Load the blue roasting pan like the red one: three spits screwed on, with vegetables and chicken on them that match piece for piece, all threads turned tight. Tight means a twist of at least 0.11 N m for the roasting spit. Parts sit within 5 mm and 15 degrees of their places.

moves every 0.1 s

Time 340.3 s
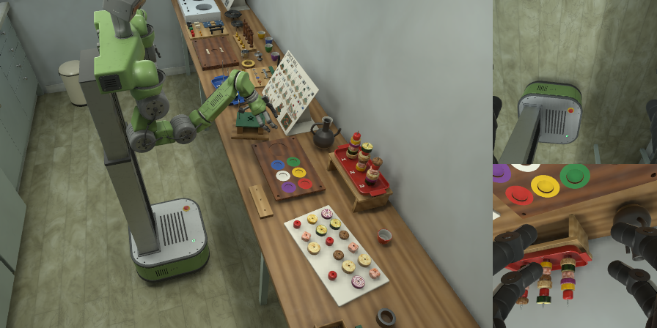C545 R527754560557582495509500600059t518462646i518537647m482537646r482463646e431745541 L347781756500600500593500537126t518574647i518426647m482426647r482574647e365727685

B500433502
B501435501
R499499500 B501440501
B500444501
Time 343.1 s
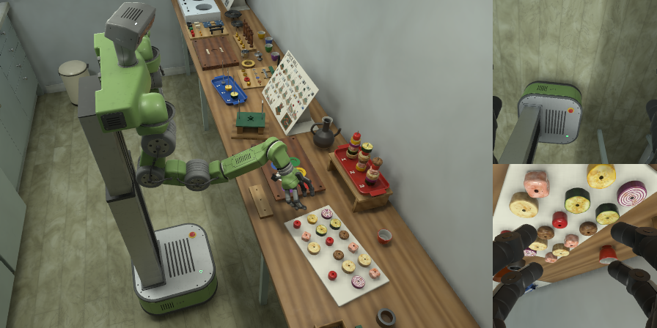C545 R554782470548582470553500585059t518462646i518537647m482537646r482463646e450753483 L360782709500600500593500537126t518574647i518426647m482426647r482574647e379727635

R518536443500518500500
R518535444500518500500
R517533448499517499500
R513526459499514499500
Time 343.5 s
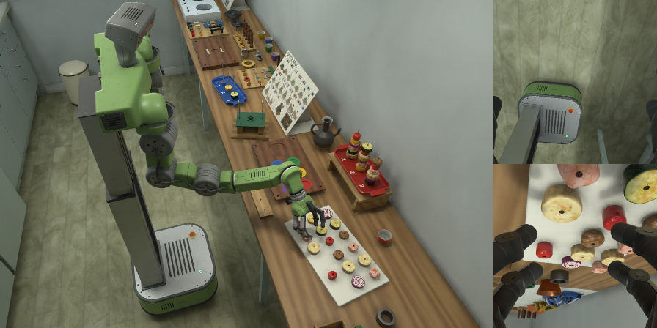C545 R561796447539582458573500568059t518462646i518537647m482537646r482463646e460755479 L360782709500600500593500537126t518574647i518426647m482426647r482574647e379727634

R508517472500509499500
R504508485500505499500
hold
R499499499
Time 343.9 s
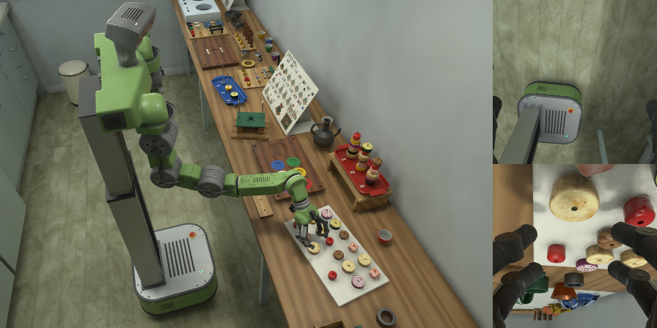C545 R563800442536582456577500563059t518462646i518537647m482537646r482463646e464755477 L360782709500600500593500537126t518574647i518426647m482426647r482574647e379727635

hold
R500501498
R504511494
R507522491t500503500i500497500m500497500r500503500
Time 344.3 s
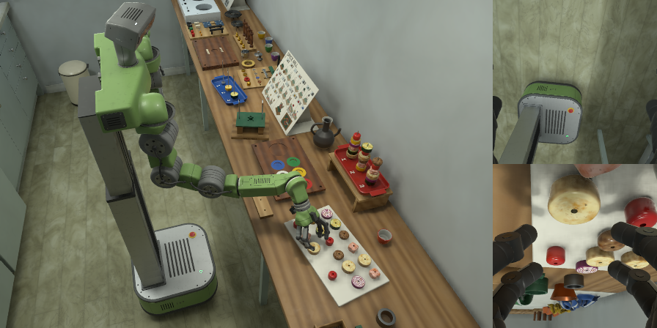C545 R564803441536582456577500563059t518462646i518537647m482537646r482463646e464755476 L360782709500600500593500537126t518574647i518426647m482426647r482574647e379727635

R505527493t500508500i500492500m500492500r500508500
R501526496t500512500i500488500m500488500r500512500
R499516498t500503500i500495500m500496500r500504500
Rt500503499i500493498m500495499r500505499
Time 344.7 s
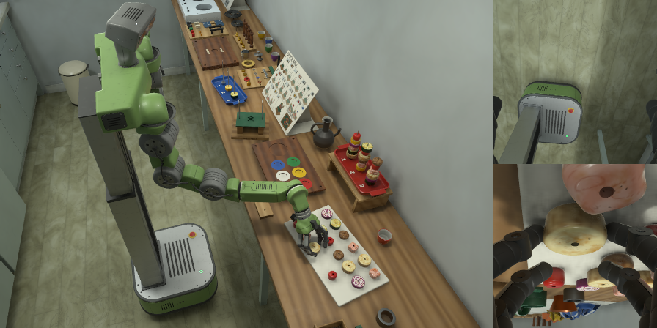C545 R565811440536582456577500563047t518469647i518532647m482528647r482471647e466758476 L360782709500600500593500537126t518574647i518426647m482426647r482574647e379727635

R499500499
Rt500507499i500491498m500494499r500506499
Ri500492499
hold
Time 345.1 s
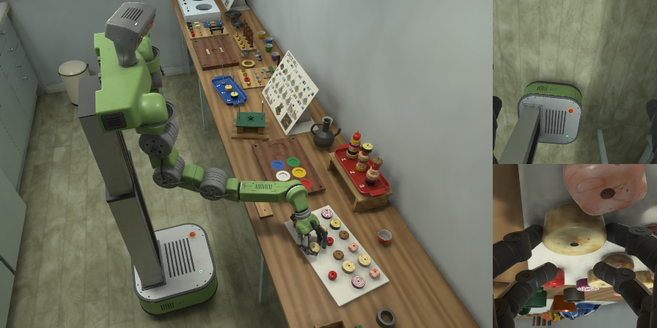C545 R565811440536582456577500563046t518469646i518531646m482524646r482476646e466758476 L360782709500600500593500537126t518574647i518426647m482426647r482574647e379727635

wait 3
R500501499
hold
hold
R499487499
R498474503500499500500
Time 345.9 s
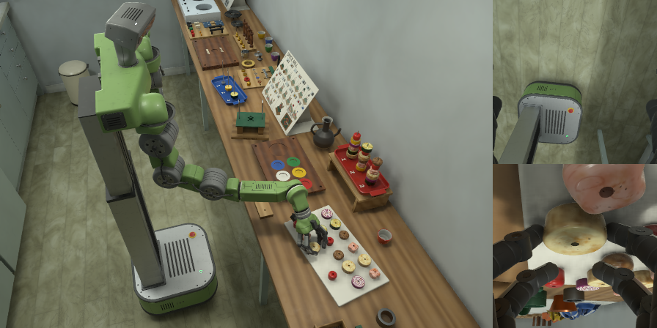C545 R565810440536582456577500563046t518470647i518531647m482523645r482477645e465757476 L360782709500600500593500537126t518574647i518426647m482426647r482574647e379727635

R492464519500495499500
R485462536500492500500
R480462548500490500500
R478466554500488500500
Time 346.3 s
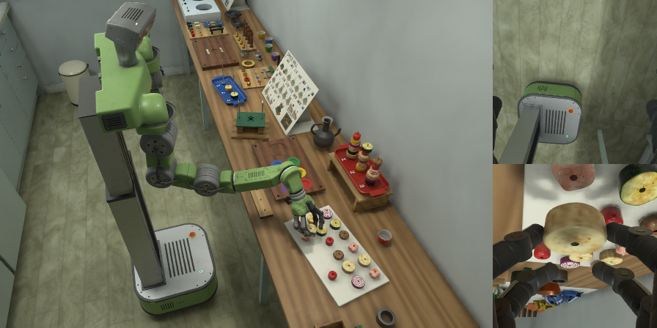C545 R560794454542582460570499571046t518470647i518531647m482523645r482477645e458755480 L360782709500600500593500537126t518574647i518426647m482426647r482574647e379727635

R478469556500488501500
R479470556500488501500
R479470556501487501500
R479469555501488501500
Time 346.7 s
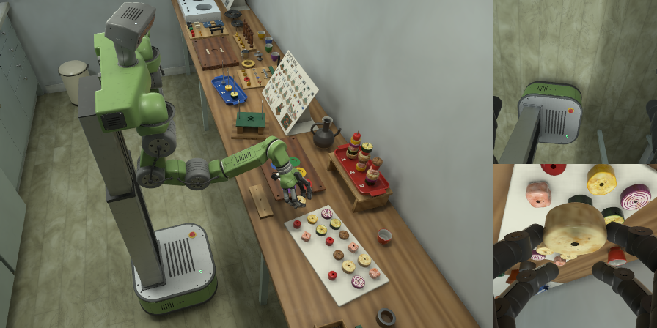C545 R551781479548582468556500583046t518470647i518531647m482523645r482477645e449753485 L360782709500600500593500537126t518574647i518426647m482426647r482574647e379727634

R478468556500488500500
R478469557500487500500
R477469557501487501500
R478469556501488501500
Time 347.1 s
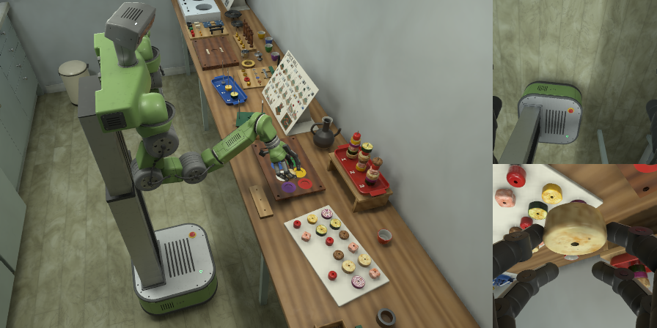C545 R542767504553581477540500592046t518470647i518531647m482523645r482477645e445749490 L360782709500600500593500537126t518574647i518426647m482426647r482574647e380727634

R479471554500488501500
R480472551500489501500
R484478540501491501500
R489485526501494500500
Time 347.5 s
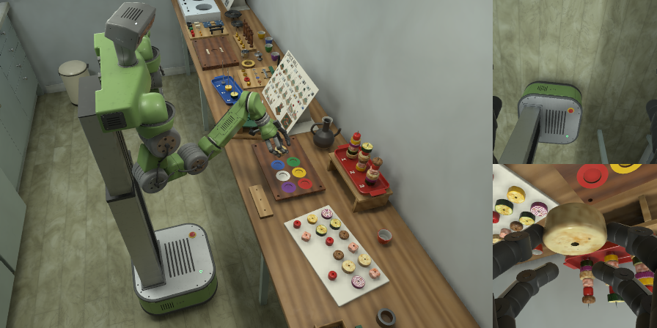C545 R535756526556582485525500597046t518470647i518531647m482523645r482477645e445743496 L360782709500600500593500537126t518574647i518426647m482426647r482574647e380727634

R494492512501497500500
R498497503
hold
hold
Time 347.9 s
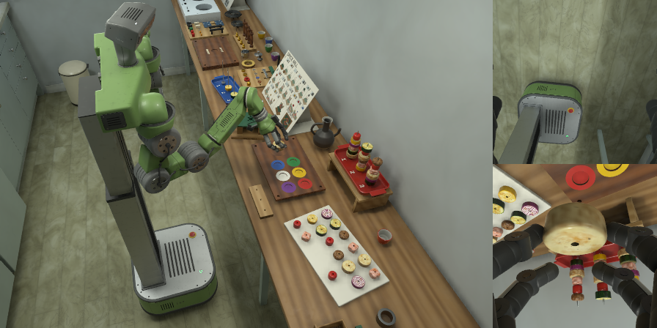C545 R534754529556582487522500597046t518470647i518531647m482523645r482477645e446743497 L360782709500600500593500537126t518574647i518426647m482426647r482574647e380727634

hold
B500502500
B500507500
B500512500
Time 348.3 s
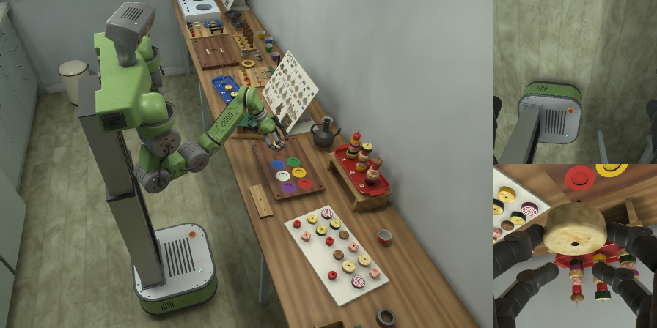C545 R534754530556582488522499597046t518470647i518531647m482523645r482477645e446743499 L360781709500600500593500537126t518574647i518426647m482426647r482574647e379727636

B500517500
R498499501 B500521500
B500525500
B500530500
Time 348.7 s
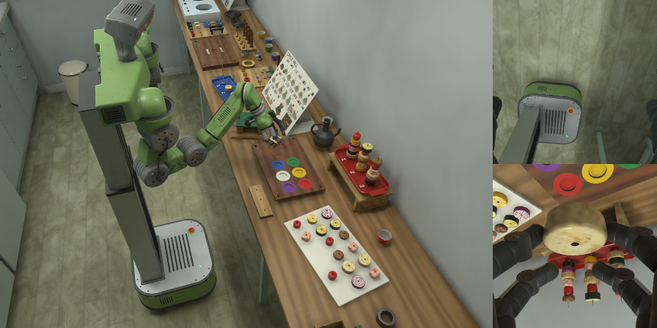C545 R531754539556582487522500597046t518470647i518531647m482523645r482477645e443743507 L357782718500600500593500537126t518574647i518426647m482426647r482574647e377727644

B500534500
B500538500
B500541500
B500545500
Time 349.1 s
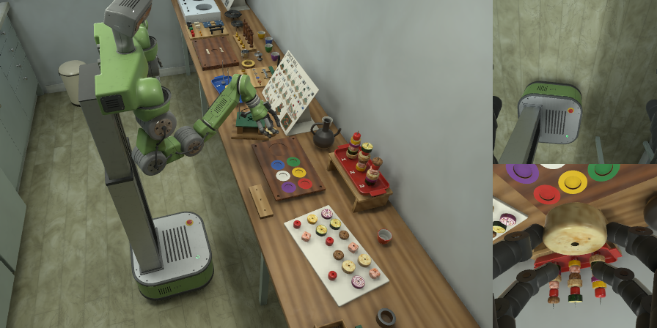C545 R526754554556582488522500597046t518470647i518531647m482523645r482477645e438743522 L353781734500600500593500537126t518574647i518426647m482426647r482574647e372727660

B500548500
B500551500
B500553500
B499555500
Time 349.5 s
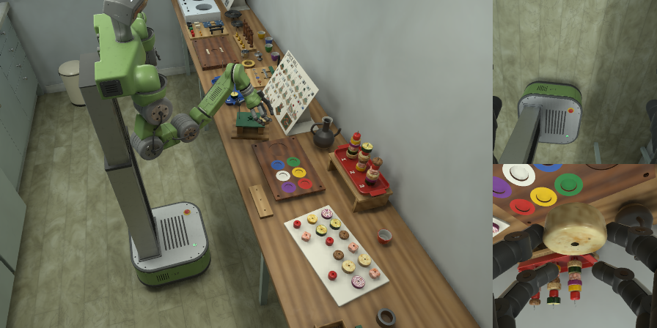C545 R521754572556582487522500597046t518470647i518531647m482523645r482477645e432743543 L347782752500600500593500537126t518574647i518426647m482426647r482574647e366727681

B499557500
B500559500
B500559500
B500560501
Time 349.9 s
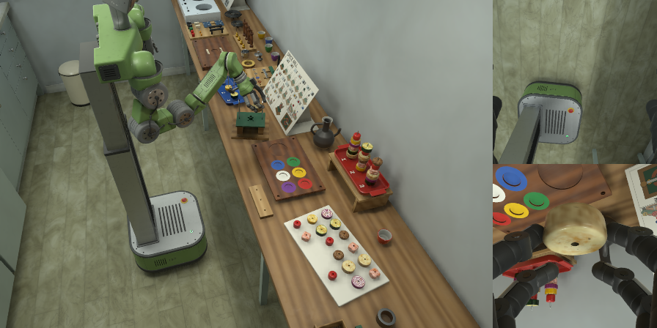C545 R512754599556582487522500597046t518470647i518531647m482523645r482477645e425743568 L339782779500600500593500537126t518574647i518426647m482426647r482574647e359727705

B500561501
B500561500
B500559500
B500558500
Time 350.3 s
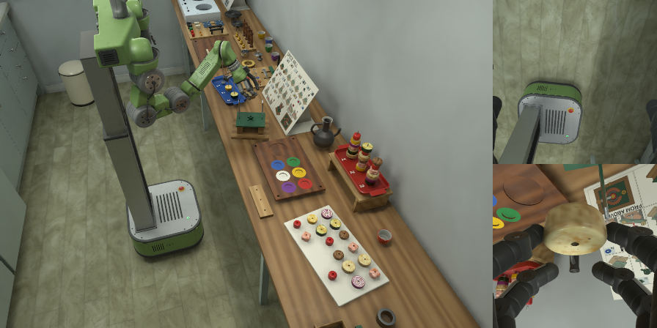C545 R505754625556582487522500597046t518470647i518531647m482523645r482477645e417743593 L331782805500600500593500538126t518574647i518426647m482426647r482574647e351727730

B500557500
B500556500
B500554500
B500552500
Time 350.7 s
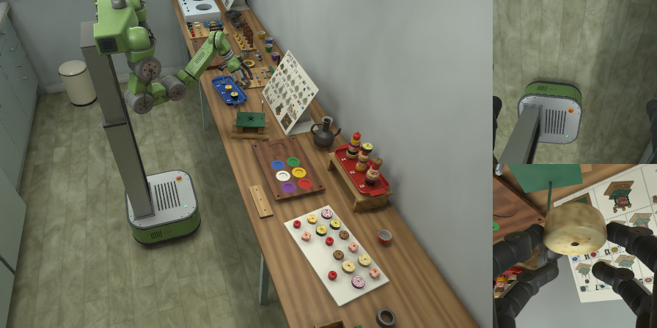C545 R499754646556582488522500597046t518470647i518531647m482523645r482477645e410743616 L325782825500600500593500538126t518574647i518426647m482426647r482574647e344727753

B499549500
B499545500
B500542500
B500539500
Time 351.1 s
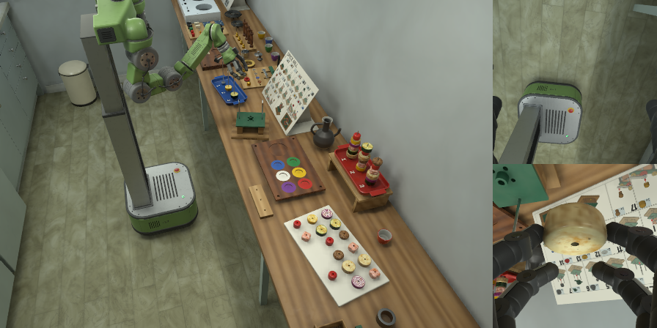C545 R492754668556582487522500597046t518470647i518531647m482523645r482477645e405743636 L318782847500600500593500538126t518574647i518426647m482426647r482574647e338727772

B500535500
B500531500
B500526500
B500522500
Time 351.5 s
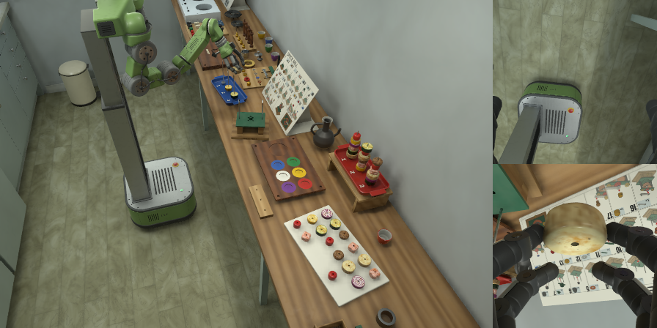C545 R488754681556582487522500597046t518470647i518531647m482523645r482477645e401743649 L314782861500600500593500538126t518574647i518426647m482426647r482574647e334727786

B500518500
B500513500
B500508500
hold
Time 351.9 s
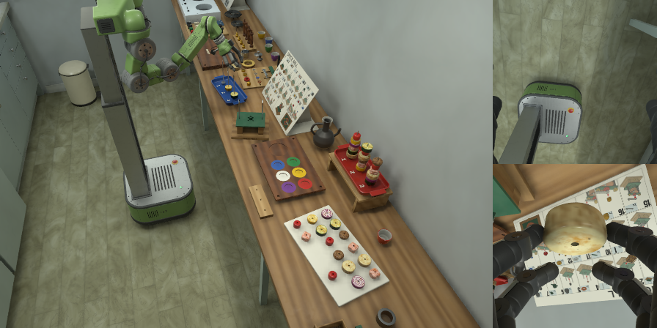C545 R487754687556582487522500597046t518470647i518531647m482523645r482477645e399743655 L313782866500600500593500538126t518574647i518426647m482426647r482574647e332727791

hold
hold
R494503512500494500500
R487507528500488500500
